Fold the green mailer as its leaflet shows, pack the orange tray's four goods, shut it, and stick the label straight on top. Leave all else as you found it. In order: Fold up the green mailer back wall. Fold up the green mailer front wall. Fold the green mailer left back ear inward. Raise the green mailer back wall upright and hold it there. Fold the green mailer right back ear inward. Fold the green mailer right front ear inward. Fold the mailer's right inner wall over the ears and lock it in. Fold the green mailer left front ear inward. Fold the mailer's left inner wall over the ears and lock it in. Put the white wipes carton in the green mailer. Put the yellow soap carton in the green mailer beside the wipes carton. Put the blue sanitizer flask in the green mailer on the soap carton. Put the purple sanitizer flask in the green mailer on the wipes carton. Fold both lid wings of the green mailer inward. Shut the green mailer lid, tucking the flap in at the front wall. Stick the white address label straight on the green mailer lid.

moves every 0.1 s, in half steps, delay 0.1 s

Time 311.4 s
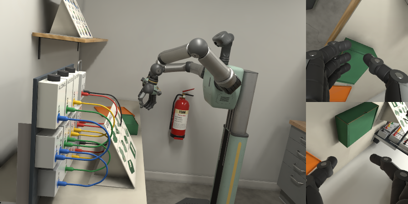C512 R491596775465552422523424439051t500458645i523603629m500526647r477603629e591544853 L503596660481598503414484451020t500520645i523482646m500482646r477482647e561500603

R504480610477534487500t500510500m500493500 L567492444484562499500e543510448
R510480613479534489500t500511500m500495500 L567494442482562499500e545516445
R516480611478532491500t500512500m500496500 L553496453486546499500e538506462
R524480612478532491500t500512500 L527498478494522500500
R528480612480530491500t500512500
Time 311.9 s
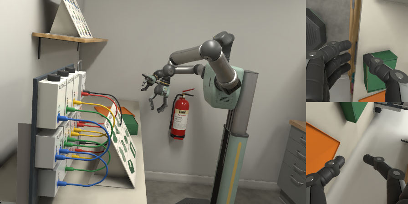C512 R493590807445540426497411454027t500473646i523603629m500517647r477603629e612547856 L518595648481598499402481495020t500520645i523482646m500482646r477482647e572502591

R534480608484526491500t500505499i500499501m500493498e560512497
R538476606484526493500t500512495i500495504m500480491r500497502e560518495
R546472603484526495500t500503499i500501500m500501500r500500499
R540478576488520495500t500505499i500501500m500498500r500499500 L502500496500500500500
R520488533t500499502i500502498m500511504r500502498
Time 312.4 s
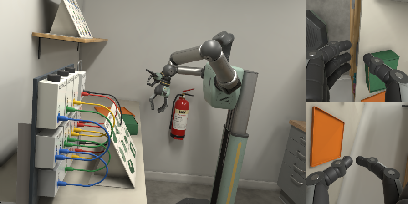C512 R502585834432534435482407469008t500483643i523601630m500508644r477601630e626550855 L517595648481598499402481495020t500520645i523482646m500482646r477482647e572502591

R504496504500502500500r500501500
Ri500501499
Ri500504496r500501500
Ri500504496
R506496498
